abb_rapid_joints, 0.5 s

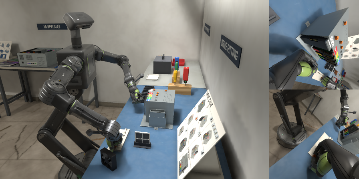R joints 49 87 -83 87 131 -67 -116, 287 -457 0, 0 1 -100, -9 100 1, 2, tips 18 33 106, 19 57 107, 6 43 73, -10 40 64, -21 39 59. L joints 63 40 -98 114 -147 17 -6, 408 -63 111, -1 -100 4, -53 4 85, 0, tips 15 -44 124, 21 -54 125, 4 -51 125, -13 -51 121, -28 -53 109. Torso joints 420. Base. Camera 457 -1319 676, -5 93 -37, 100 4 -3
T_ROB_R: MoveAbsJ [49.1,87.4,-82.9,86.6,131.1,-67.2,-116.0], vmax, fine, tool0;
T_ROB_R: g_MoveTo 1.9;
T_ROB_R: Set_thumb [17.6,33.4,105.6];
T_ROB_R: Set_index [18.6,57.1,106.9];
T_ROB_R: Set_middle [6.3,43.4,73.1];
T_ROB_R: Set_ring [-9.5,40.2,64.5];
T_ROB_R: Set_little [-21.0,38.8,58.7];
T_ROB_L: MoveAbsJ [63.4,40.4,-97.6,113.7,-147.1,16.8,-6.3], vmax, fine, tool0;
T_ROB_L: g_MoveTo 0.0;
T_ROB_L: Set_thumb [15.0,-44.1,124.1];
T_ROB_L: Set_index [21.1,-54.3,125.4];
T_ROB_L: Set_middle [4.4,-50.5,125.3];
T_ROB_L: Set_ring [-12.8,-50.8,121.5];
T_ROB_L: Set_little [-27.7,-52.9,109.3];
Set_torso [420.0];
Set_base [0.0,0.0,0.0];

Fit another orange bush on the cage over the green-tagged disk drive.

T_ROB_R: MoveAbsJ [49.8,88.5,-82.0,87.9,130.7,-68.2,-114.7], vmax, fine, tool0;
T_ROB_R: g_MoveTo 0.0;
T_ROB_R: Set_thumb [17.6,36.5,104.4];
T_ROB_R: Set_index [18.5,53.4,105.6];
T_ROB_R: Set_middle [6.4,43.5,67.2];
T_ROB_R: Set_ring [-9.4,39.9,58.6];
T_ROB_R: Set_little [-20.1,39.8,54.4];
T_ROB_L: Set_thumb [14.8,-47.7,122.7];
T_ROB_L: Set_index [21.2,-52.2,124.6];
T_ROB_L: Set_middle [4.5,-49.6,124.9];
T_ROB_L: Set_ring [-12.8,-50.7,121.5];
T_ROB_L: Set_little [-27.7,-53.1,109.3];
Set_base [0.0,-0.1,0.0];
